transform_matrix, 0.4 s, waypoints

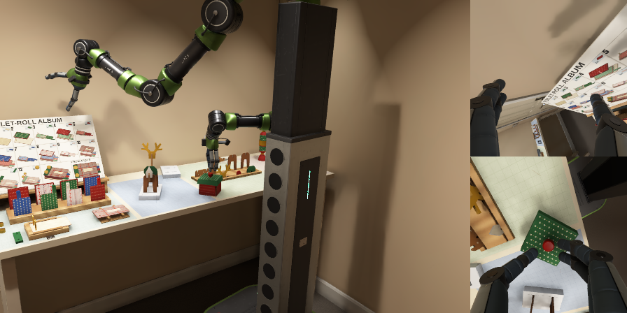R 322 56 127, -1 0 -100, -92 40 1, 30, tips 0 -25 145, 12 22 146, -12 23 147. L 709 565 450, 74 40 -54, -47 -26 -84, 126, tips 0 75 145, 12 -74 147, -12 -74 147. Base. Camera -943 1130 641, 69 -67 -27, -69 -73 4
right matrix: -0.397 -0.918 -0.005 0.322 -0.918 0.397 0.001 0.056 0.001 0.005 -1.000 0.127; gripper: 0.030; thumb: 0.000 -0.025 0.145; index: 0.012 0.022 0.146; middle: -0.012 0.023 0.147
left matrix: 0.478 -0.472 0.741 0.709 -0.878 -0.259 0.401 0.565 0.003 -0.843 -0.538 0.450; gripper: 0.126; thumb: 0.000 0.075 0.145; index: 0.012 -0.074 0.147; middle: -0.012 -0.074 0.147
base: 0.000 0.000 0.000

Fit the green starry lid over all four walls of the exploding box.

right matrix: -0.383 -0.924 -0.005 0.305 -0.924 0.383 0.001 0.035 0.001 0.005 -1.000 0.165; gripper: 0.050; thumb: 0.000 -0.034 0.145; index: 0.012 0.033 0.146; middle: -0.012 0.033 0.147
left matrix: 0.478 -0.473 0.740 0.709 -0.878 -0.263 0.399 0.564 0.006 -0.841 -0.541 0.450
